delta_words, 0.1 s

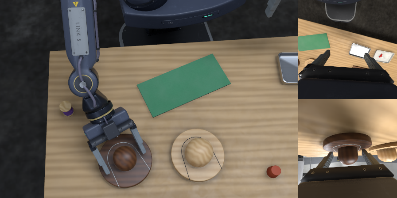R -52 833 182, 41 59 -70, 86 0 51, 93. L 354 640 508, 0 100 0, 97 0 23, 110. Camera 1716, 1 92 38, 100 -1 0

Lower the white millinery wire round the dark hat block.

R left 3 up 13 away 6 tipaway 0 L right 0 tipaway 0
